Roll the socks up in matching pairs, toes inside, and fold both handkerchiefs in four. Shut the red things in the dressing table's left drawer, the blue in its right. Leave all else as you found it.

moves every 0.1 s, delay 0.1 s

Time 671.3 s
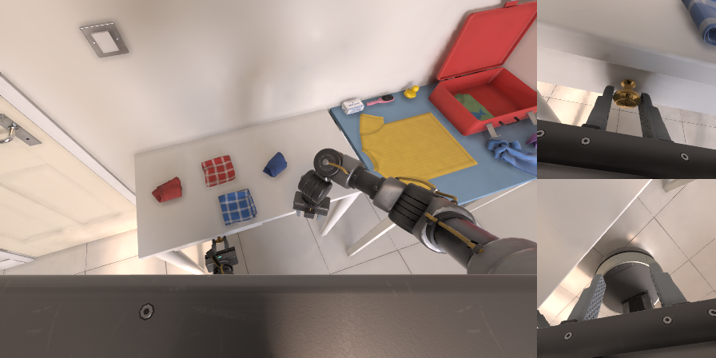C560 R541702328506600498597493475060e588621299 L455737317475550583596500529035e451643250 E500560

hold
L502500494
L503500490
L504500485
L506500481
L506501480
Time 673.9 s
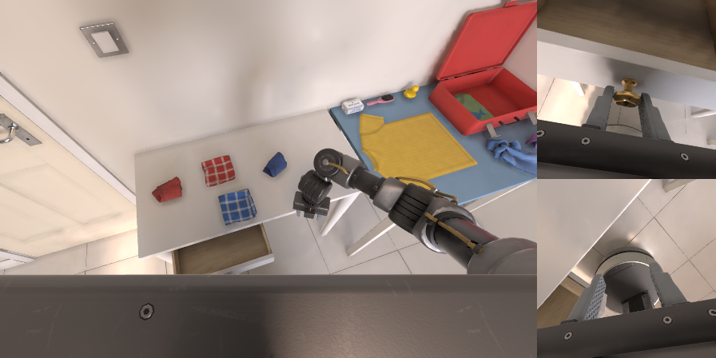C560 R541702328506600498597493475060e588621299 L467737279478566572595500530035e443644234 E500560

hold
L500500498
Le497501506
hold
L500500498499500500500e496500508
L500500496e496500505
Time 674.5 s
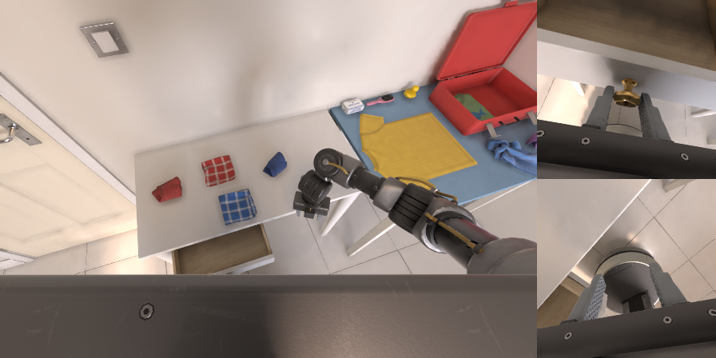C560 R541702328506600498597493475060e588621299 L468737278478566571595500530035e442644236 E500560

L501500494498500500500
L501500492498501499500
L502500492498501499500
L501501492498500499500
L501501492498500499500
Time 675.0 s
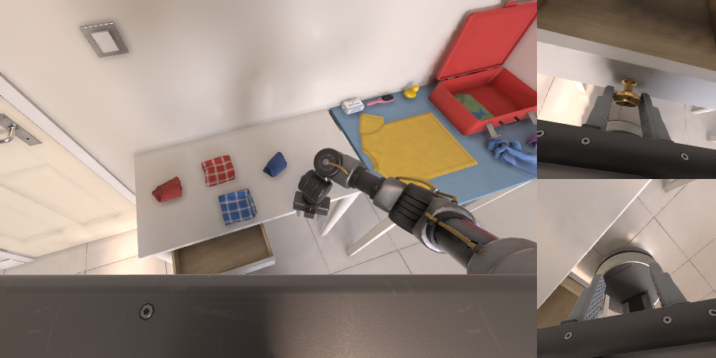C560 R541701328506600498597493475060e588621299 L468737276478568570596500530035e441644237 E500560

L502501492498500499500
L501501493497500499500
L501501493
L501501493498501500500
L502501492498501500500
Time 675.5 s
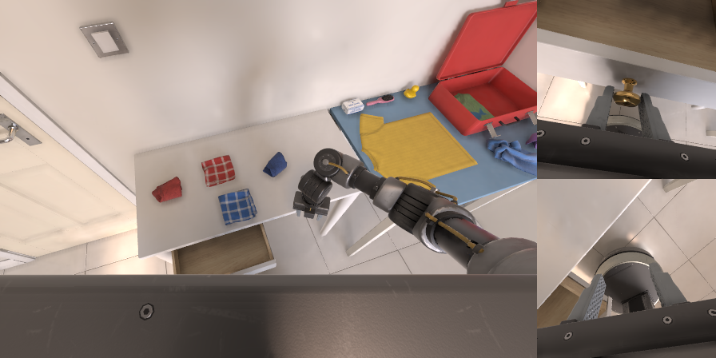C560 R541701328506600498597493475060e587621299 L469737273479570568596500530035e441644236 E500560

L502501492497501499500
L502501492497500499500
L501501493
L502501493498500499500
L502501493497500499500
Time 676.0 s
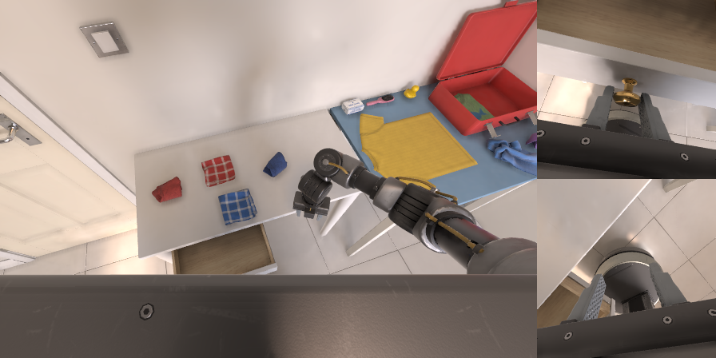C560 R541701328506600498597493475060e587621299 L470737270480572566596500529035e440644235 E500560

L502501493e495500504
L502501493498501499500e496500505
L502501493498501499500e496500505
L502501493497501499500e496499504
L502501493e496500504
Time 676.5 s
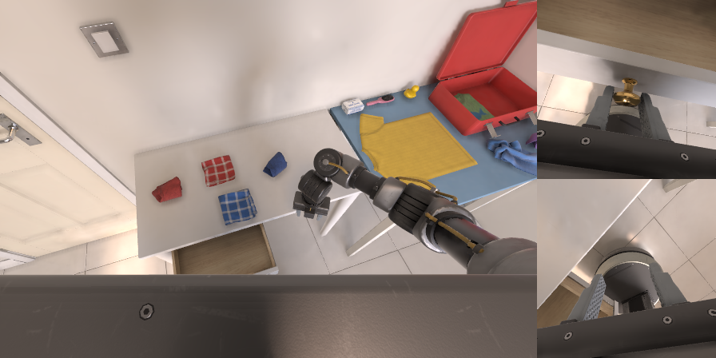C560 R541702328506600498597493475060e587621299 L471738267480575564596500529035e439644236 E500560

L502501493497501499500e496500504
L502501492e496500504
L502501493498500499500e497500505
L502501493498500499500e497500505
L502501494497501499500e496500505
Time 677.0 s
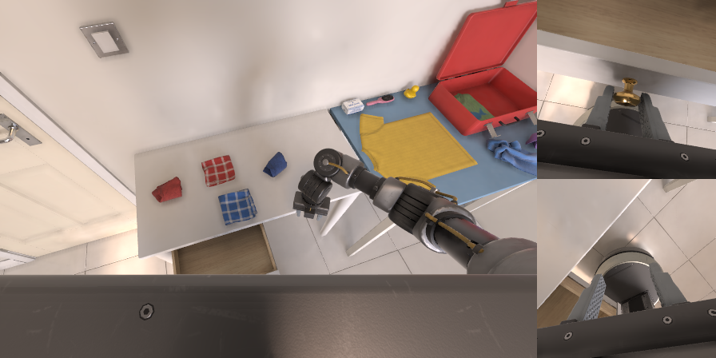C560 R541701328506600498597493475060e587621299 L472738263481577561596500529035e438645238 E500560

L502501493e496500504
L502501493498501499500e497500504
L502501493498501499500e497500504
L501501494498501499500e497499504
L501501496
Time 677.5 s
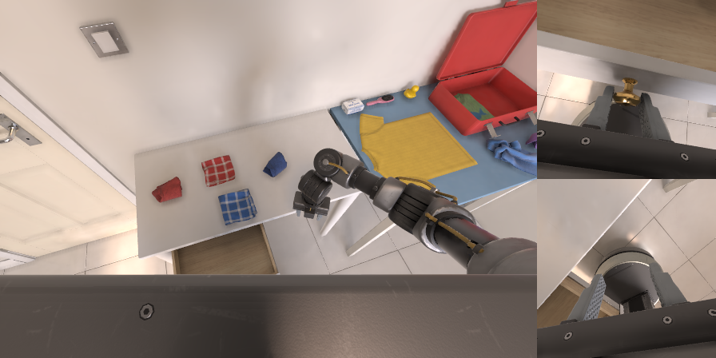C560 R541702328506600498597494475060e587621299 L473738260482579559596500529035e438645240 E500560

hold
hold
L500500500500500500500
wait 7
L500500500500500500504
hold
L500500499499501499522
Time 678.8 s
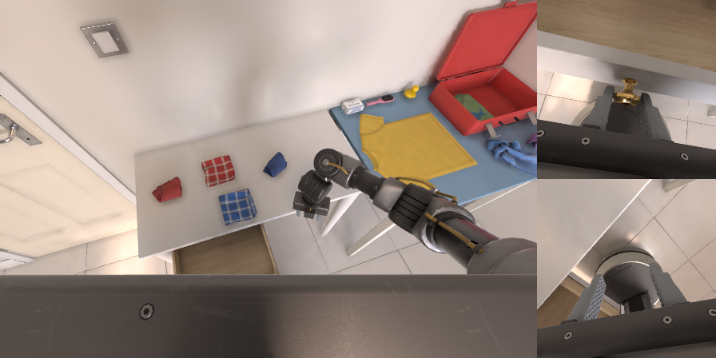C560 R541702328506600498597493475060e588621299 L473738260482579559596500529034e438644240 E500560

hold
hold
hold
hold
hold
Le501500504
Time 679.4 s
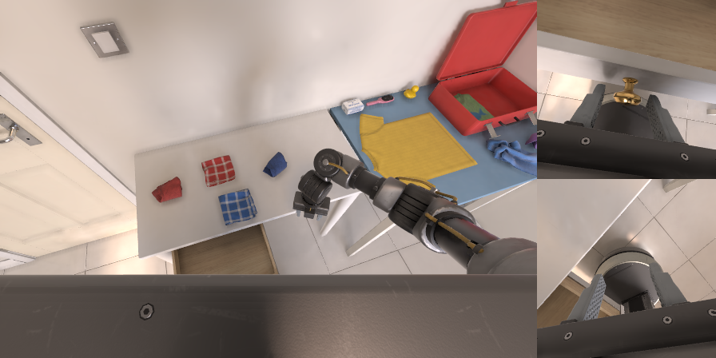C560 R541702328506600498597493475060e588621299 L473738260483579559596500528056e437644241 E500560

Le502500512
Le502499518
Le502499520
Le502499519
Le502498518
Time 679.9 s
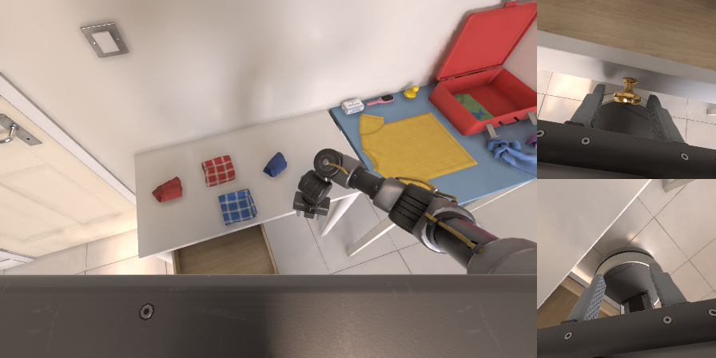C560 R541702328506600498597493475060e588621299 L473738260483579559596500528056e438644249 E500560

Le503497518
Le503497517
Le502498516
Le502498516
Le502497515
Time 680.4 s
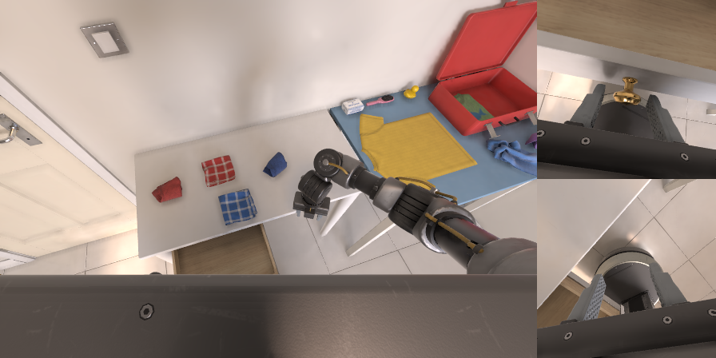C560 R541702328506600498597493475060e588621299 L473738260483579559596500528056e440643258 E500560

Le502497513
hold
Le502498508
Le503497510
Le504497511
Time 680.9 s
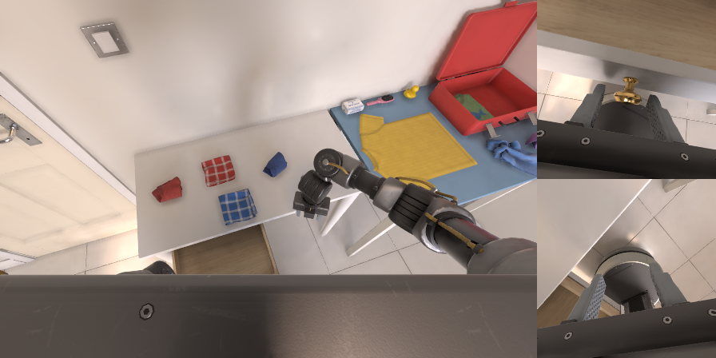C560 R541702328506600498597493475060e588621299 L473738260483579559596500528056e441641263 E500560

Le503498509
L501496498
L503487493500499501500e503497510
L504477487
L506467485
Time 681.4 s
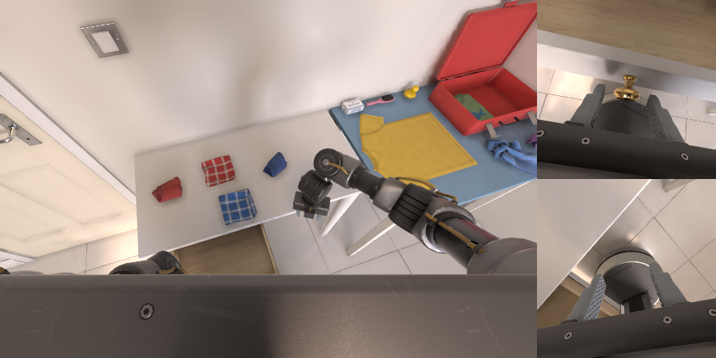C560 R541702328506600498597493475060e588621299 L474733257482579559596500529056e443640268 E500560

L504463487499501501503
L500464493494505502500
L495467499490509502506
L490469502488510502500
L487471504487511502503
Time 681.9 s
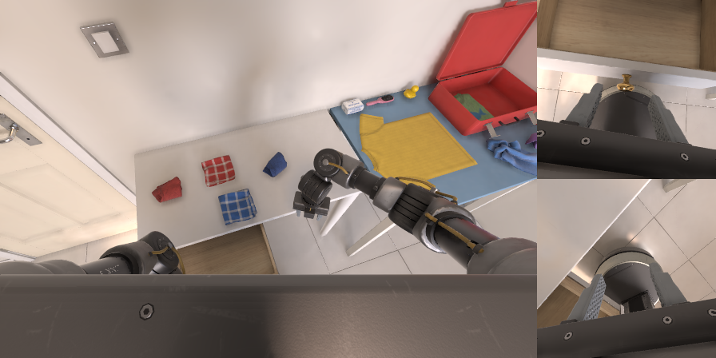C560 R541702328506600498597493475060e588621299 L473714254486586550598505518062e435635280 E500560

L485472505487511502500e453486515
L483473506487511502503e447486506
L481476507487511502500e444486499
L481481509488511502503e444486490
L482485510489512501500e443487479
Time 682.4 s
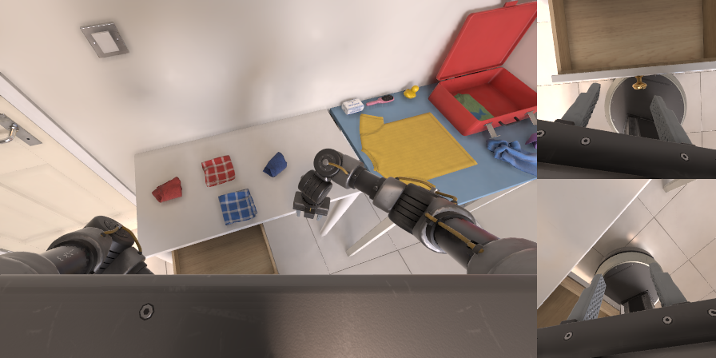C560 R541702328506600498597493475060e588621299 L464700258491595529599511493071e407628282 E500560

L482488513491512501505e446487471
L481490518493513501500e451488464
L483491521495512500504e457490456
L486493519497509499500e470494454
L490495517498507499500e482499449
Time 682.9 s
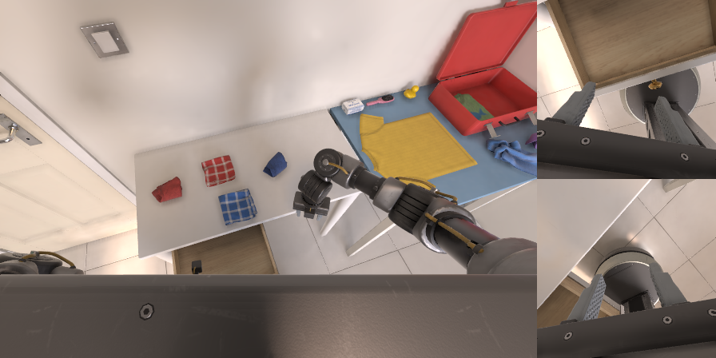C560 R541702328506600498597493475060e588621299 L455695267496598519596509473080e383623259 E500560

L493496518499507500500e495505440
L492496518499507500504e507510431
L489496519499506500500e523513425
L487497519499505500500e538515430
L486498520499505501500e548515443
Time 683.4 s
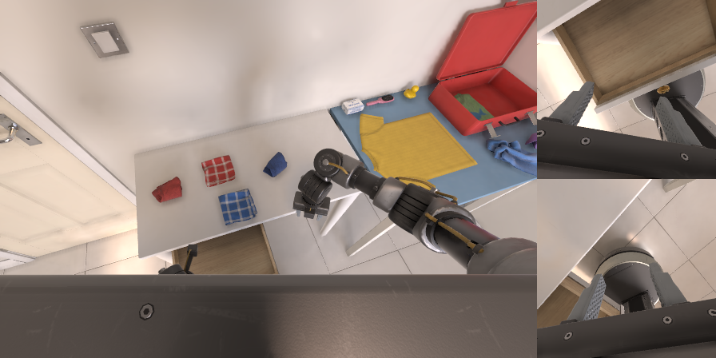C560 R541702328506600498597493475060e588621299 L450693276498599515592508461084e392629220 E500560

L486499520499505501500e550514462
L484498524498507501505e555515477
L479497534497510501500e564519495
L474497542495512501504e559521519
L473496545495513501500
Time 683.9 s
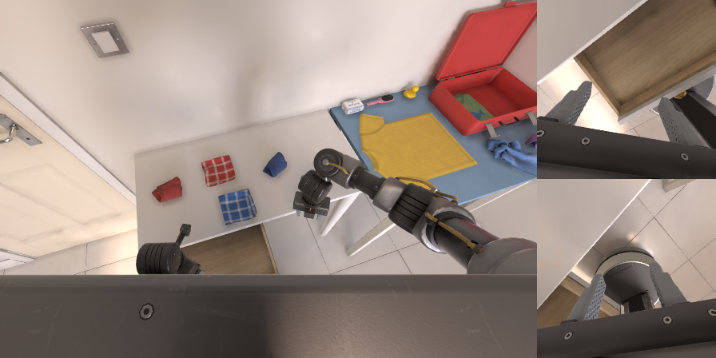C560 R541702328506600498597494475060e587621299 L439691292500600509583505445093e425639210 E500560

L474497546495513501505
L475497547495513501500
L476498545495513500503
L478498543496512500500
L480499542497510501500
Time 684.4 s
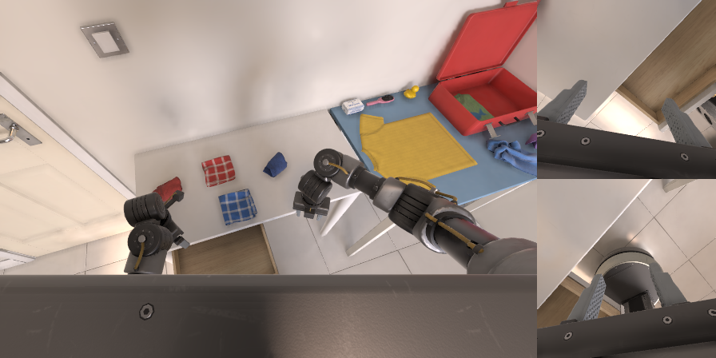C560 R541702328506600498597493475060e588621299 L427690313501600501569501428101e433644236 E500560

L480500542499509501500
L480501541500508500504
L481501541500507500500
L481502542500507500500
L481503542501507501500
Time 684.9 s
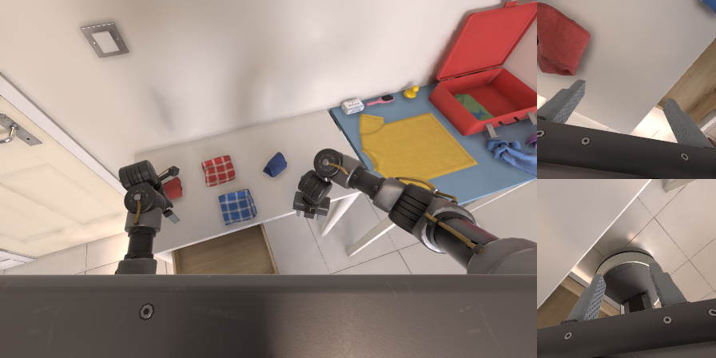C560 R541702328506600498597493475060e588621299 L417691336500600499558499418105e432642261 E500560

L482504542501507501504
L482504543501508500500
L484504540501507500500
L488504532500505500500
L492502521500503501500
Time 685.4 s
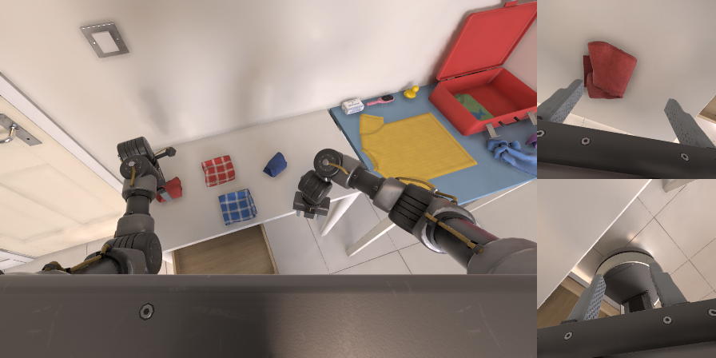C560 R541702328506600498597493475060e588621299 L408694358500600499546499411109e429634282 E500560

L496500509501502501500
L499500502
hold
hold
L499505500500499500500
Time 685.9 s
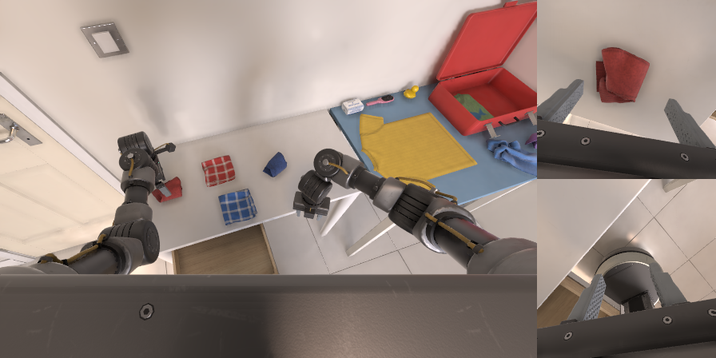C560 R541702328506600498597493475060e588621299 L407694359500600500545500411109e428632285 E500560

L497511501500498500500
L496517503500497500500
L495521503500497499500
L495523503500497499500
L496524502500497500500
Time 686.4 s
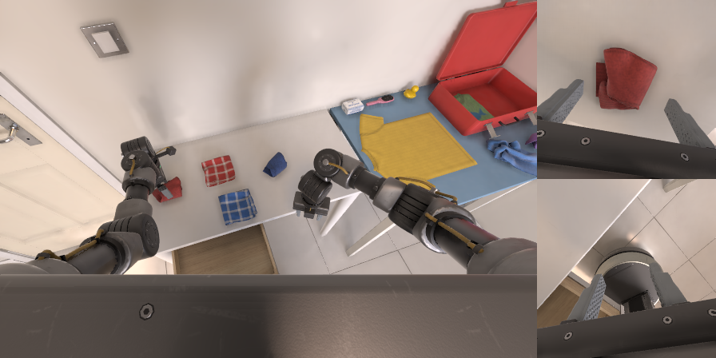C560 R541702328506600498597493475060e588621299 L405703360501600500550499413109e428630289 E500560

L497523502
L497523501
L498518501501499500500
L499513500
L500507500
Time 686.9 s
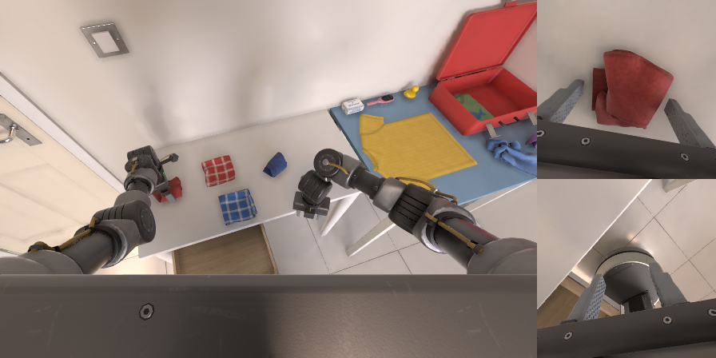C560 R541702328506600498597493475060e588621299 L404714361501600500552500414109e426626294 E500560

hold
hold
hold
L500501500
L500502500
L500503500
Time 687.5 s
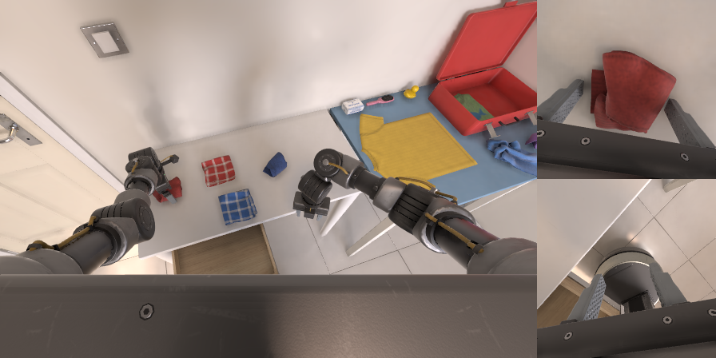C560 R541702328506600498597493475060e588621299 L404715361500600500552500414109e425625295 E500560

L500503500
L500502501
L500502500
L500502500
L500503500
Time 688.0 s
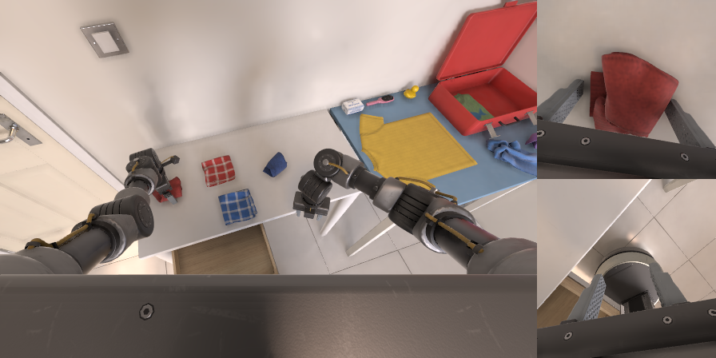C560 R541702328506600498597493475060e588621299 L404717361500600500552500414109e425624296 E500560

L500503500
L500500500
hold
hold
hold
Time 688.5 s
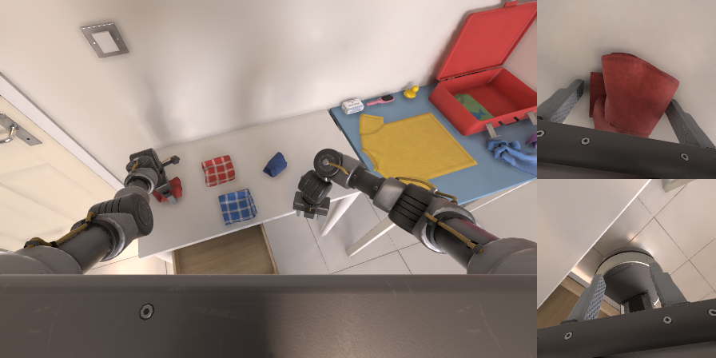C560 R541702328506600498597493475060e588621299 L404717361501600500552500414109e425624296 E500560

hold
hold
L500500500500500500495
hold
L500500499
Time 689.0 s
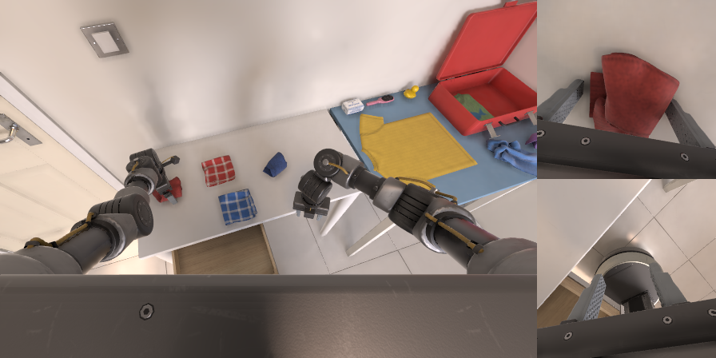C560 R541702328506600498597493475060e588621299 L404717361500600500552500414104e425624296 E500560

L500500499
hold
L500500500500500500489
hold
hold
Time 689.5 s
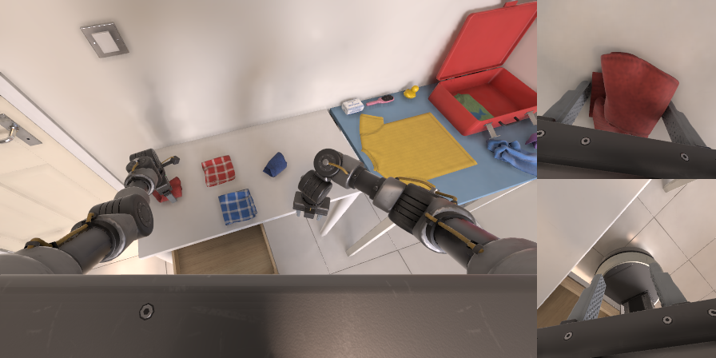C560 R541702328506600498597493475060e588621299 L404717361500600500552500414093e425624296 E500560

L500500500500500500490
hold
L500500500500500500497
hold
L500500500500500500490
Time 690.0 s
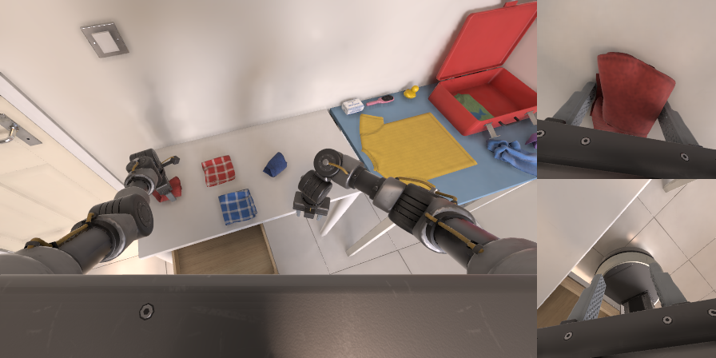C560 R541702328506600498597493475060e588621299 L404717361500600500552500414074e425624296 E500560

hold
hold
hold
L500500500500500500490
hold
L500501499500500500497
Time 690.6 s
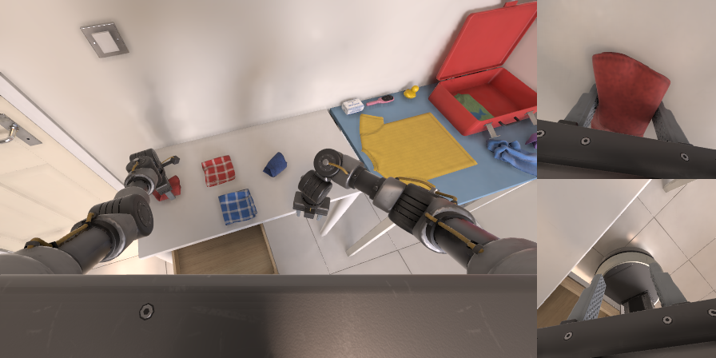C560 R541702328506600498597493475060e588621299 L404716361500600500552500414060e425624296 E500560

hold
hold
L500500500500500500490
hold
hold
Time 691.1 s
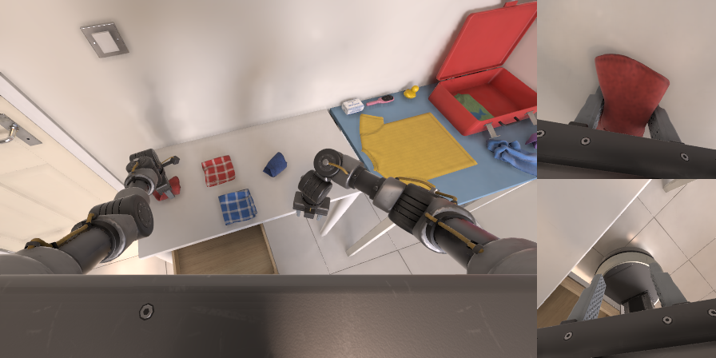C560 R541702328506600498597493475060e588621299 L404717361500600500552500414047e425624296 E500560

hold
L500500500500500500495
hold
hold
hold
L500500500500500500497
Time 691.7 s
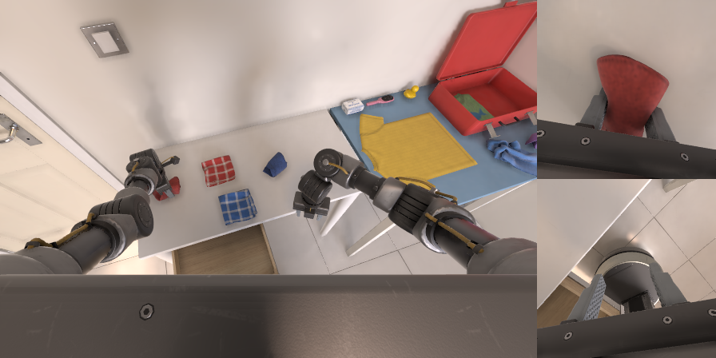C560 R541702328506600498597493475060e588621299 L404717361500600500552500414043e425624296 E500560

L500499500500500500496
hold
L500500500500500500497
hold
L500499500500500500497
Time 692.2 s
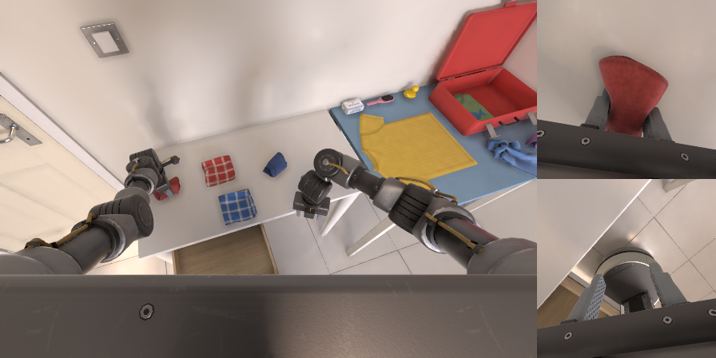C560 R541702328506600498597493475060e588621299 L404717361500600500552500414036e425624296 E500560

hold
L501500499500500500497
hold
L500500500500500500497
hold
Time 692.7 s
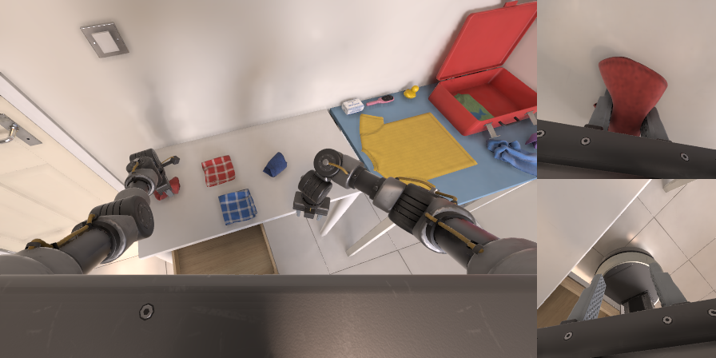C560 R541702328506600498597493475060e588621299 L404716361500600500552500414029e425625296 E500560

L500500500500500500497
L500500500
L500500500500500500497
hold
L500500500500500500497
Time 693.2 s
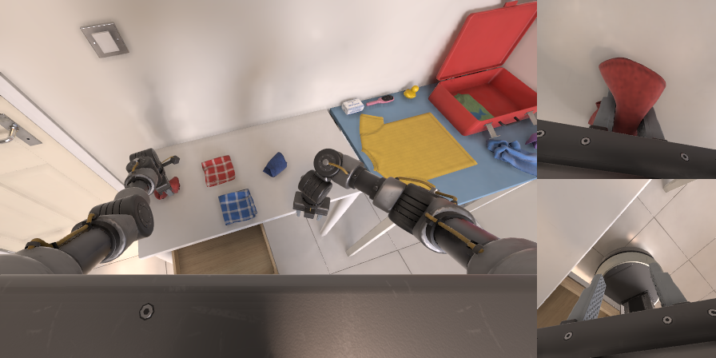C560 R541702328506600498597493475060e588621299 L404716361500600500552500414025e425625296 E500560

hold
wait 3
L500497499
L500493499
L501488499
L501485499500500500497
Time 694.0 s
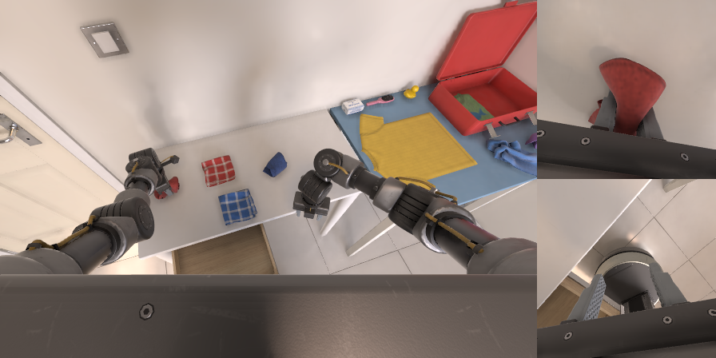C560 R541702328506600498597493475060e588621299 L404713361500600500552500414023e426626293 E500560

L501484498500500500496
L501484498500500500508
L500485498500500500497
L500485499
L500487499
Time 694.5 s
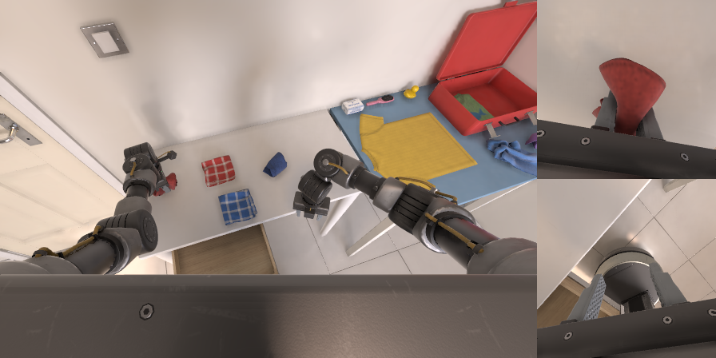C560 R541702328506600498597493475060e588621299 L404705360500600501552501414022e427630288 E500560

L500491499
L500495499
hold
hold
hold
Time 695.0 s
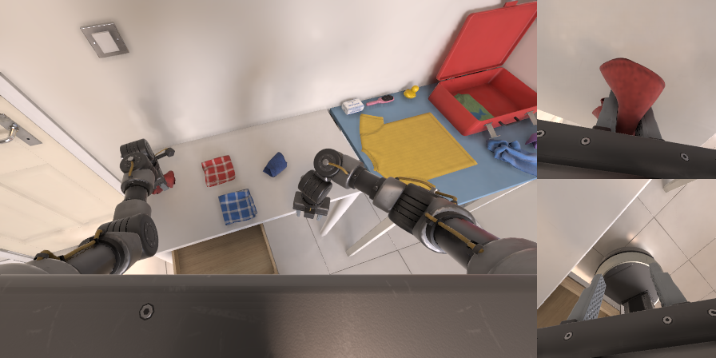C560 R541702328506600498597493475060e588621299 L404703360500600500552500414020e427631287 E500560

hold
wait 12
Le493500499
hold
L499500500e489499499
Le488498500
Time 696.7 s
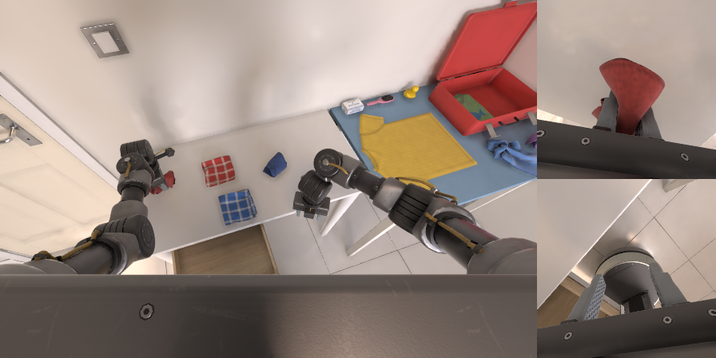C560 R541702328506600498597493475060e588621299 L404703360500600500552500414020e424631287 E500560

Le487497501
L502499496500499499500
L505497489500496499500
L509495482500492500500
L513493474500487500500
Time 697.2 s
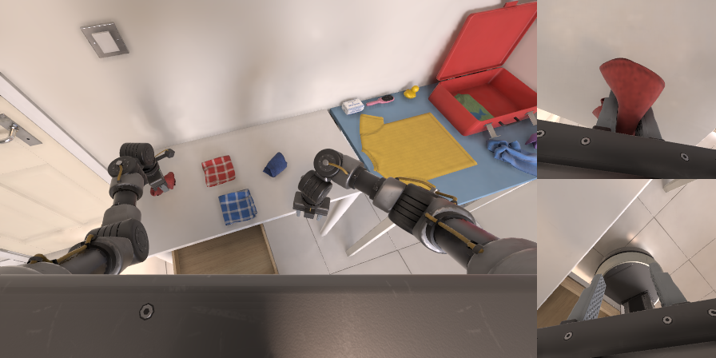C560 R541702328506600498597493475060e588621299 L407701354500600501559500419020e424633282 E500560

L515494468499485500500
L515495466499484500500
L515495467500484500500
L515496467500484500500
L516497466499484500500
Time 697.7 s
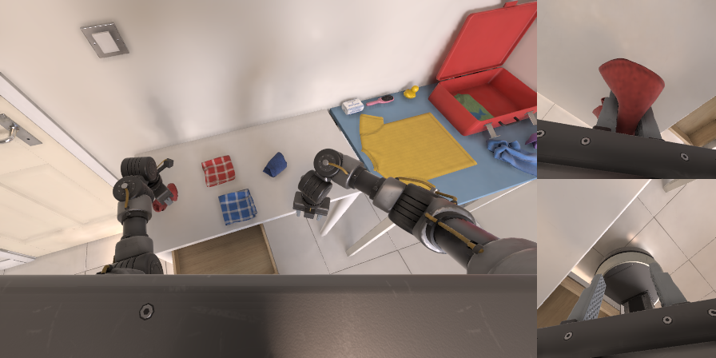C560 R541702328506600498597493475060e588621299 L414699339500600501578500437020e433641263 E500560

L515498466499484500500
L515498467499484500500
L513499468500484500500
L513500467500484500500
L514501465499484500500
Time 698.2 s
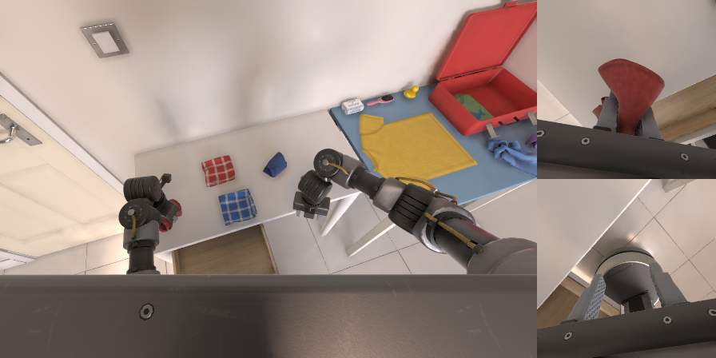C560 R541702328506600498597493475060e588621299 L421698321500600500593500463020e439644245 E500560

L514501464499484500500
L515503461500484499500
L515504460500484499500
L515505460500484500500
L514506461500484500500
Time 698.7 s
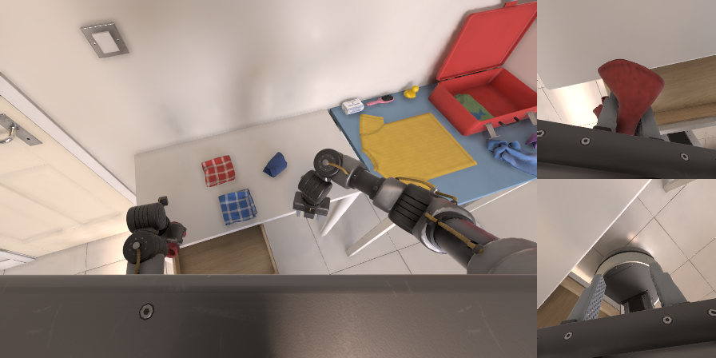C560 R541702328506600498597493475060e587621299 L429699300500600500600500492020e442643224 E500560

L513507463500484500500
L513508467500484500500
L510508472499484500500
L508510477499485500500
L506512484500487500500
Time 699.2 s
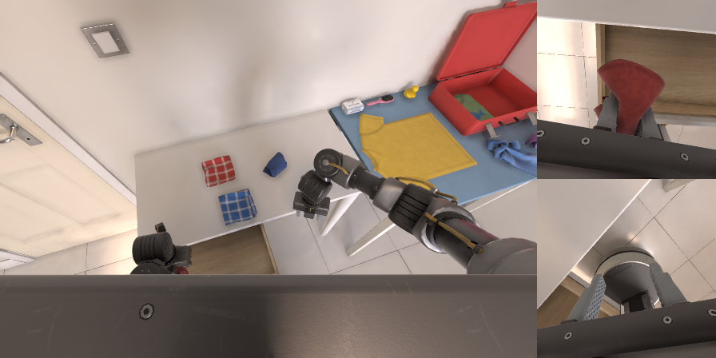C560 R541702328506600498597493475060e588621299 L435704283500600499597500523019e441639208 E500560

L504516490500491500500
L502523494
L501531496
L501538497e507503507
L501539497e504503508
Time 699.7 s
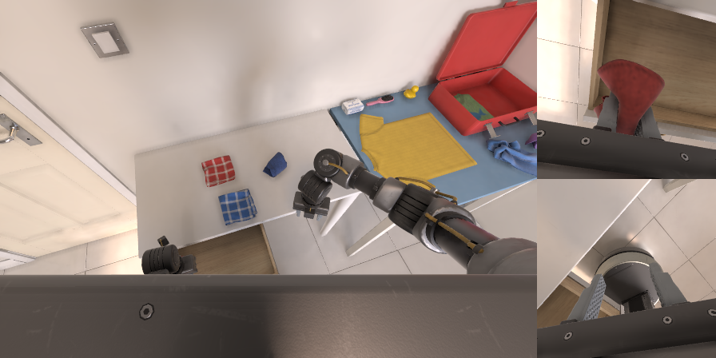C560 R541702328506600498597493475060e587621299 L436718280500600499596500528019e445639207 E500560

L500532498e503503509
L500520500e502502507
L500510500
hold
hold
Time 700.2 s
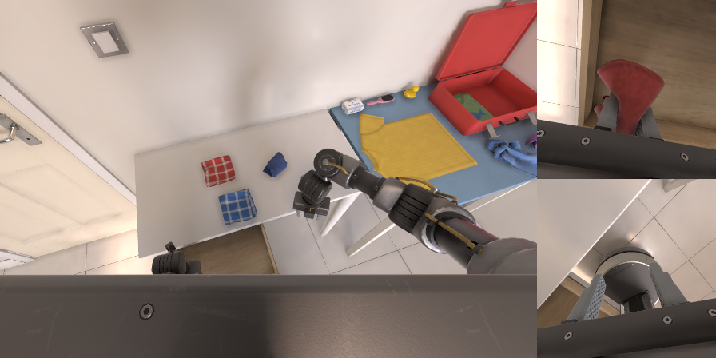C560 R541702328506600498597493475060e588621299 L436728280500600499596500528019e445640210 E500560

hold
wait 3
L500503500
L500507502500499500500
L500511503
L500513504501499500500
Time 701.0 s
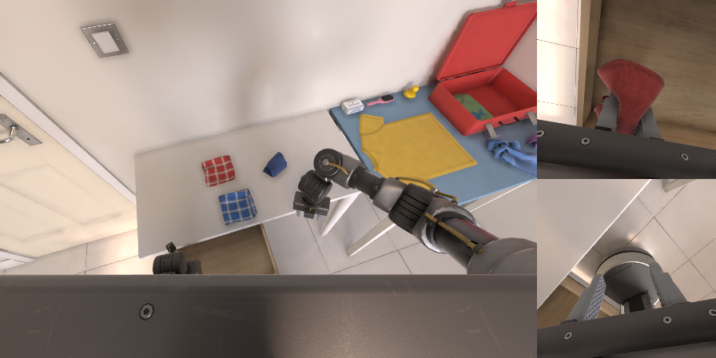C560 R541702328506600498597493475060e588621299 L436730281500600499596500529019e445640212 E500560

L500515504
L500514504
L500511503
L500509501
hold
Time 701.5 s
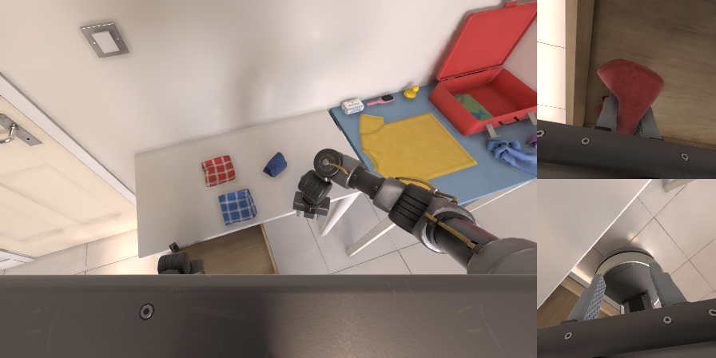C560 R541702328506600498597493475060e588621299 L436738282500600500596500529019e446642217 E500560

L499501501
hold
hold
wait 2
L500502500
L500504501
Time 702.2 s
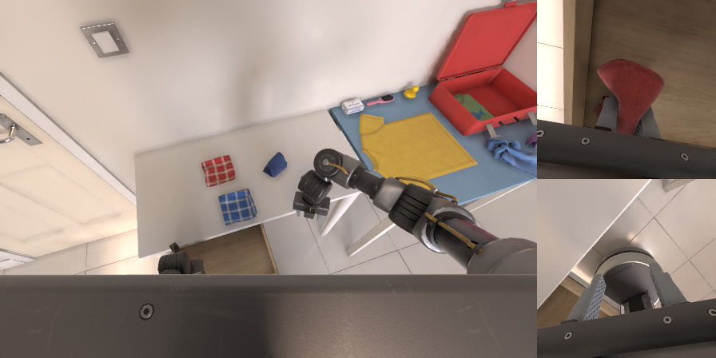C560 R541702328506600498597493475060e588621299 L436738283500600500596500529019e445642217 E500560

L500504501
L500504501
L500504501
L500503501
L500503500
